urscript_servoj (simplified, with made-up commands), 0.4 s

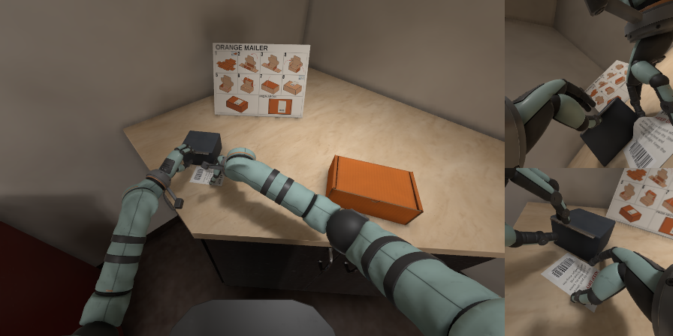R joints 53 5 -47 72 41 -67 93, 534 137 18, -5 54 -84, 100 0 -6, 76, tips 13 8 105, 18 71 105, 3 123 91. L joints 9 13 0 107 58 -29 -28, 549 199 89, 77 -27 -58, -53 23 -81, 17, tips 13 -24 104, 18 -54 105, 4 -54 105. Torso joints 315. Base. Head 0 45. Camera 104 1 533, 67 0 -74, 0 -100 0
right: servoj([0.9271, 0.0803, -0.8145, 1.2604, 0.7192, -1.1768, 1.6176])
right: rq_move(14)
right: set_thumb([0.013, 0.008, 0.105])
right: set_index([0.018, 0.071, 0.105])
right: set_middle([0.003, 0.123, 0.091])
left: servoj([0.1596, 0.2214, 0.0076, 1.8664, 1.0099, -0.5046, -0.4941])
left: rq_move(200)
left: set_thumb([0.013, -0.024, 0.104])
left: set_index([0.018, -0.054, 0.105])
left: set_middle([0.004, -0.054, 0.105])
set_torso([0.315])
set_base([0.000, 0.000, 0.0000])
set_head([0.0013, 0.7802])

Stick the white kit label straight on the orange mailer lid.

right: servoj([0.9459, 0.0362, -0.8157, 1.2440, 0.6655, -1.2823, 1.7132])
right: set_index([0.017, 0.070, 0.105])
right: set_middle([0.003, 0.122, 0.092])
left: servoj([0.2510, 0.5400, 0.0066, 1.8294, 1.3520, -0.7871, -0.3633])
left: rq_move(199)
left: set_thumb([0.013, -0.023, 0.104])
left: set_middle([0.003, -0.055, 0.105])
set_base([0.000, 0.000, 0.0003])
